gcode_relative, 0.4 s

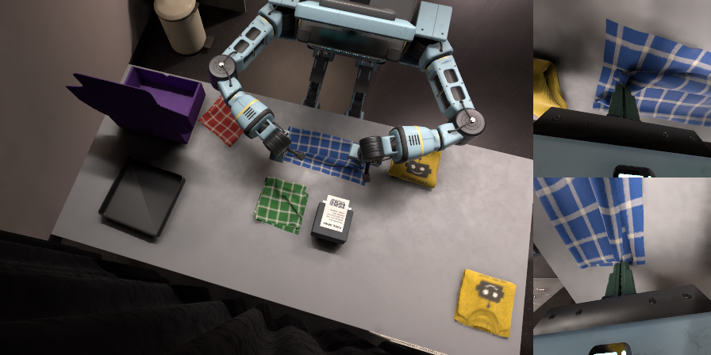R 518 -139 825, -29 0 -96, 96 1 -29, 1. L 483 155 823, -19 0 -98, -3 -100 1, 2. Base. Camera 1026 4 2142, -28 -12 -95, -28 96 -4

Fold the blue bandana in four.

T1 G91 G1 X-14.3 Y-0.9 Z-2.3 A0.1 B0.4 C0.0 S0.5
T2 G91 G1 X-17.8 Y1.5 Z-2.3 A0.0 B0.9 C0.0 S0.0
